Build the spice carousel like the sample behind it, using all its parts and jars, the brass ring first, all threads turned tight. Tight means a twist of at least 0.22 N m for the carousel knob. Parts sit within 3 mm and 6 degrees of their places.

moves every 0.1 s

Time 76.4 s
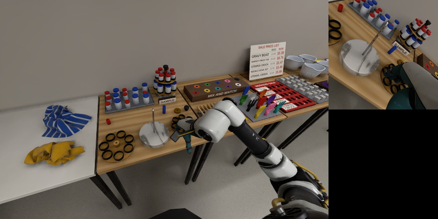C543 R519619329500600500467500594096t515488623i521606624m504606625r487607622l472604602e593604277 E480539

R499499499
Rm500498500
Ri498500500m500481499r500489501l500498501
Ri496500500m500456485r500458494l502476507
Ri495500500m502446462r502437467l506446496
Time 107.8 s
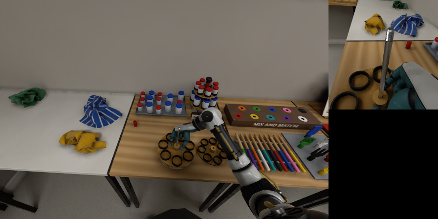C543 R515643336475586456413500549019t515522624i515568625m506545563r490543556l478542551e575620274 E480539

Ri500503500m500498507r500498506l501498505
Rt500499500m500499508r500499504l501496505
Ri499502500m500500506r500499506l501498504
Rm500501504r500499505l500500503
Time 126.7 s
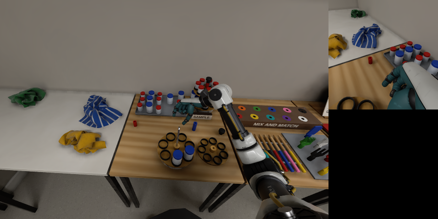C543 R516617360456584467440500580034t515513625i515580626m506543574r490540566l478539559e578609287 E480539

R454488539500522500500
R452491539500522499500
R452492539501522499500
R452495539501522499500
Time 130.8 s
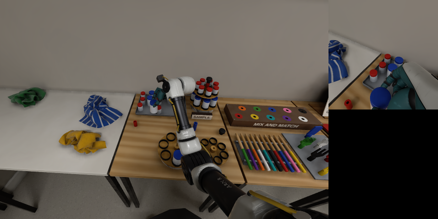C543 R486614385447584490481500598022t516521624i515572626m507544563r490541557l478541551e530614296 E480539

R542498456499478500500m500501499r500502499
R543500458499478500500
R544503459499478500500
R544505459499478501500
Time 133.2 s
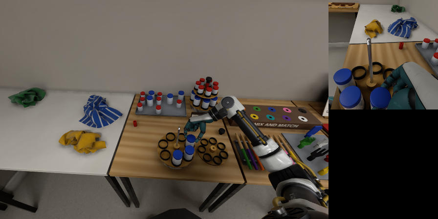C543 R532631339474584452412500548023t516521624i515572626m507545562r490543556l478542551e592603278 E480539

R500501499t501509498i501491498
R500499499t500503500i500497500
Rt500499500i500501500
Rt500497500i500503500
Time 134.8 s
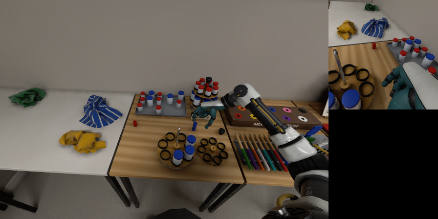C543 R544618355468588466427500568034t515513624i515580626m507543574r490540566l479539560e601589280 E480539

R536475537504518495500
R536474536504518495500
R536473534504518495500
R538470532504518494500
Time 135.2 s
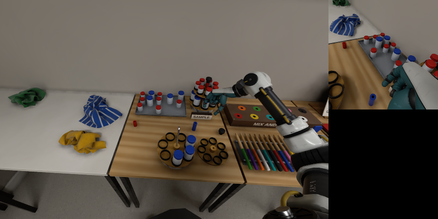C543 R558609369467592478445500584034t515513624i515580626m507543574r490540566l479539560e601584283 E480539

R538469528503518494500
R539469525503518494500
R538471521503517494500
R533477515502514495500
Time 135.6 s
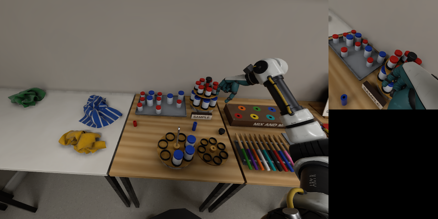C543 R571599379469594488463500593034t515513624i515580626m507543574r490540566l479539560e600581288 E480539

R526485508501511496500
R515493503
hold
hold
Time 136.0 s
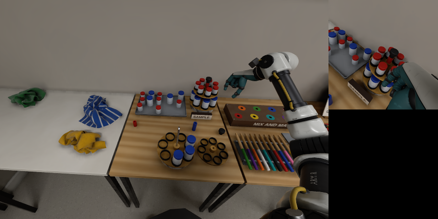C543 R581595383472596492475500597034t515513624i515580626m507543574r490540566l479539560e600580289 E480539

hold
hold
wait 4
B500498503
B500492513
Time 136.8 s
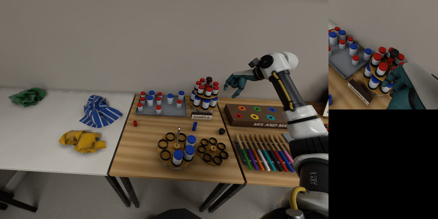C543 R581594383472596492475500597034t515513624i515580626m507543574r490540566l479539560e600580289 E480539

B500484528
B500475543
R501500500 B500467556
B500461567
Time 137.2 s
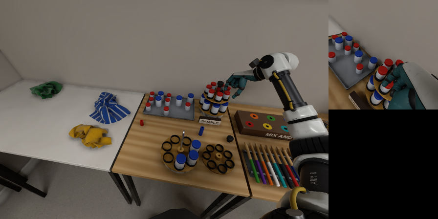C543 R581595383472596493475500597034t515513624i515580626m507543574r490540566l479539560e600580286 E480539

B500457574
B501455576
B501456575
B501458573
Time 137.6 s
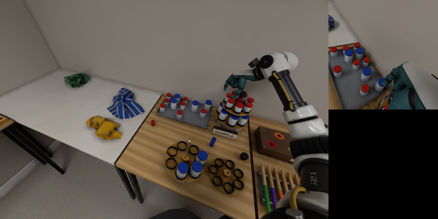C543 R580595382472596492475500597034t515513624i515580626m507543574r490540566l479539560e599580285 E480539

B501462567
B500467557
B500474544
B500481532
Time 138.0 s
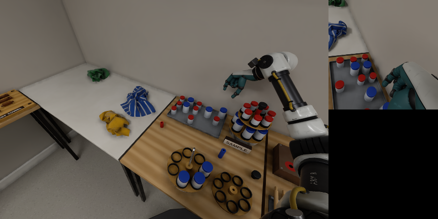C543 R580595382472596492475501597034t515513624i515580626m507543574r490540566l479539560e599580287 E480539

B500491516
hold
hold
hold
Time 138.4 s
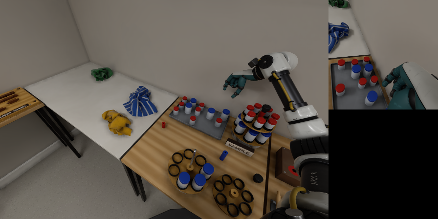C543 R580594382473596492475500597034t515513624i515580626m507543574r490540566l479539560e600579288 E480539

hold
hold
hold
hold
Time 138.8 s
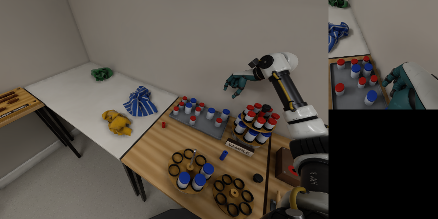C543 R581595382472596492475501597034t515513624i515580626m507543574r490540566l479539560e599580288 E480539

hold
hold
hold
hold
E496502
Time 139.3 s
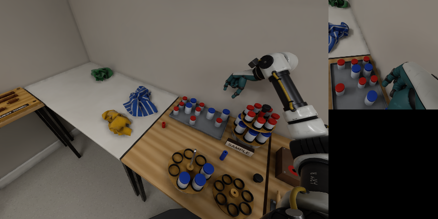C543 R580595382472596492475500597034t515513624i515580626m507543574r490540566l479539560e600580289 E480539

E478512
E452525
E434535
E436533
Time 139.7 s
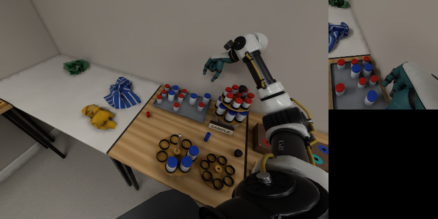C548 R550592396474596487458500591034t515513624i515580626m507543574r490540566l479539560e586577307 E470545

hold
hold
hold
hold
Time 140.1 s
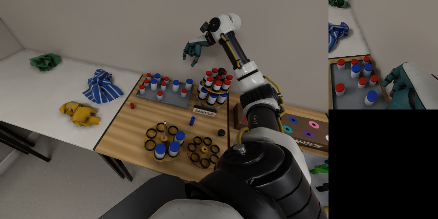C551 R531591402476596485448500586034t515513624i515580626m507543574r490540566l479539560e577576317 E463548

hold
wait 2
R500498500501506498500
R500499502502513496500
R500506507503517494500
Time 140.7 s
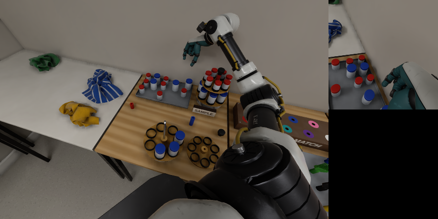C551 R531591403477597488457501590034t515513624i515580626m507543574r490540566l479539560e577577317 E463548

R501515512503518494500
R504528517503519494500
R508537520502519493500
R511543519502519493500
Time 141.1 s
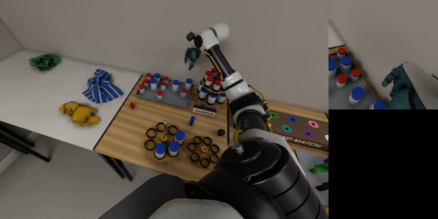C551 R534603410483599496480501598034t515513624i515580626m507543574r490540566l479539560e571585317 E463548

R513544518501519493500
R515545517501519493500
R515542516501518493500
R514539515501519493500
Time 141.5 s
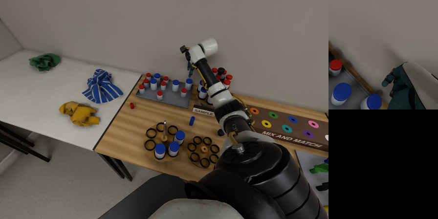C551 R540620417491600500504501600034t515513624i515580626m507543574r490540566l479539560e561594317 E463548

R512533512500519493500
R508522508500518493500
R505512504499516494500
R502504501500510496500
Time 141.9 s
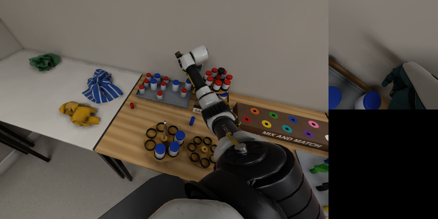C551 R543628420499600500527501596034t515513624i515580626m507543574r490540566l479539560e550598318 E463548

hold
hold
hold
hold
hold
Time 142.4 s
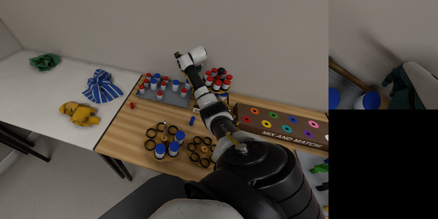C551 R543629421500600500528500596034t515513624i515580626m507543574r490540566l479539560e548599318 E463548

R499506499
R499514499t500505500i500495500
R500520499
R500518499t500505500i500495500
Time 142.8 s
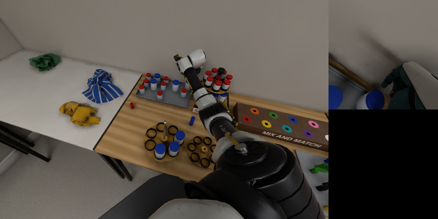C551 R543634421500600500528500596028t515516624i515576626m507543574r490540566l479539560e547600318 E463548

R500513498t500504500i500494500
R499507498t500504500i500494500
R499502499t500504500i500494500
Rt500502499i500496499
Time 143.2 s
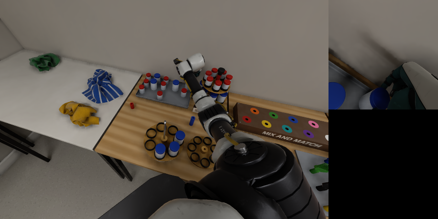C551 R543638421500600500528500596024t515519624i515572626m507543574r490540566l479539560e546601317 E463548

R500500498t500507499i501492498m500500498r500500499l500501498
Rt501511498i502489497m500500497r500500497l501500497
R500498498t501512498m500500497l501500497
R500496498500499500500m500500497r500500497l501501497
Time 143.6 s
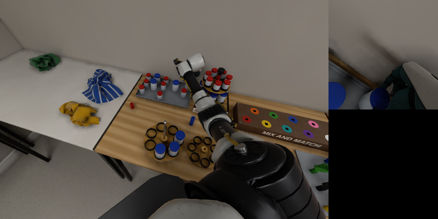C551 R543638421500600500528500596022t515520624i516571625m507543571r490540563l479539557e546601317 E463548

R499484497500494500500i501489498m500500497r500500497l501501498
R498472496500488500500m500500497r500500497l500500498
R495461493500482500500m500500497r500500497l500500498
R492460489500479500500
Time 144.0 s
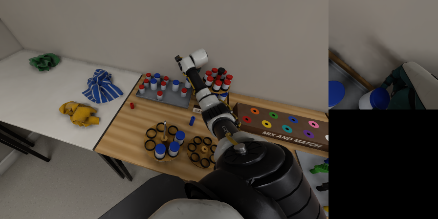C551 R543632420500600500519500598022t515520624i515571625m507544568r490540560l479540554e551599317 E463548

R487464483500479500500m500500497r500501497l500501498
R482469477500479500500
R476477470500478500500m500500497l500501498
R472483465500478500500m500501498r499501499
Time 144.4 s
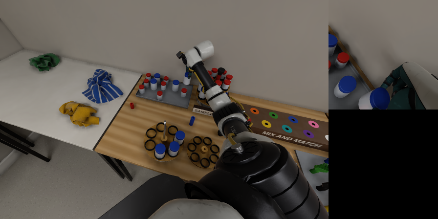C551 R537620414501600500491500600022t515520624i515571625m507544565r490541557l479541552e561597315 E463548

R468490460500478501500
R467494457499478501500
R468496457499478501500r500502499l500501500
R469497459500479500500
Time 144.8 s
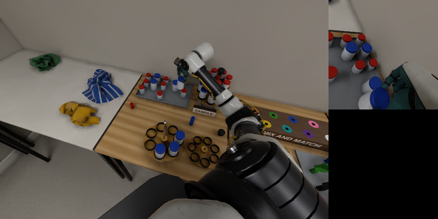C551 R524617398501600500460500592023t515520624i515571625m507545563r490542556l478542551e572596309 E463548

R471498460500479501500
R472499461499479501500
R475499463499478501500
R476499464500478500500
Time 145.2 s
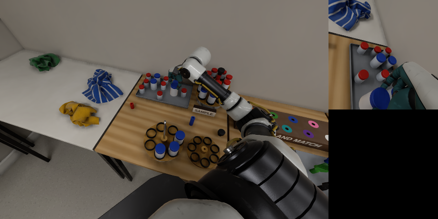C551 R514617383500600500436500577023t515520624i515571625m507545563r490543556l478542551e579593306 E463548

R479500465500479500500
R480500465500479500500
R482501466499479501500
R483501466499478501500
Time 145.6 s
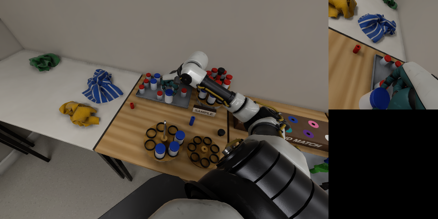C551 R506618370501600501417500556023t515520624i515571625m507545563r490543556l478542551e584589305 E463548

R484501467499478500500
R485501468500478500500
R487501468500478500500
R489501469500478500500
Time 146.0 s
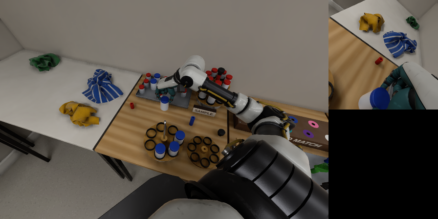C551 R501619358500600500405500530023t515520624i515571625m507545563r490543556l478542551e585587304 E463548

R491501469500479500500
R492501470500479501500
R493501471499479500500
R495500473499478500500
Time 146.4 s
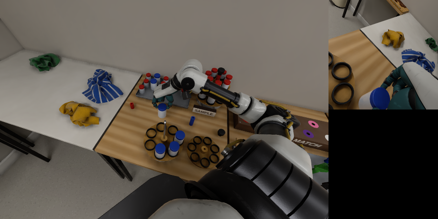C551 R498620347500600501400500503023t515520624i515571625m507545563r490543556l478542551e586586304 E463548

R496500474499478500500
R497500476500478500500
R498501478500479500500t502511498
R500501482500479500500
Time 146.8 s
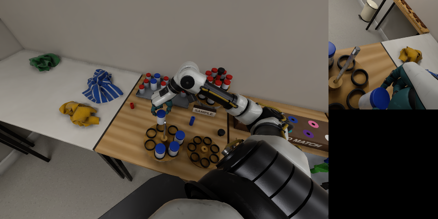C551 R497621338500600500403500474023t515520624i515571625m507545563r490543556l478542551e584589304 E463548

R501501486500480500500
R501501490500482500500
R500501493500488500500
hold
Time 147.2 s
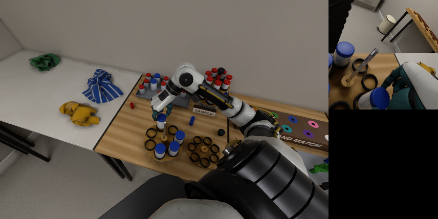C551 R498622334500600501412500453023t516520624i515571625m507545563r490543556l478542551e580594304 E463548

hold
hold
hold
hold
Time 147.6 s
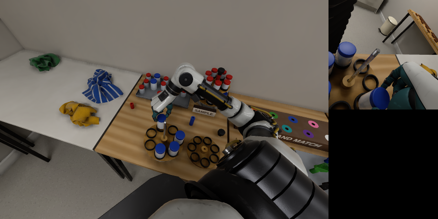C551 R498622334500600500412500452023t516520624i515571625m507545563r490543556l478542551e580594304 E463548

R499499500
hold
hold
hold
